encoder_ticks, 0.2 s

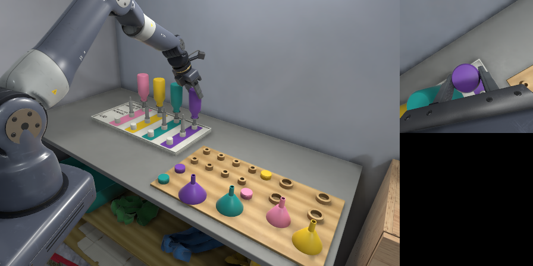R joints 16 60 55 -19 39 -145, 713 -240 936, 37 -32 -87, -65 -76 1, 51. Torso joints 535. Base. Camera -334 -432 1326, 87 14 -47, 18 -98 4
2235,2730,2670,1836,2497,403,51,535,0,0,2048

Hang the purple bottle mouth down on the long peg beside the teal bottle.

2236,2732,2664,1838,2501,400,49,535,0,0,2048
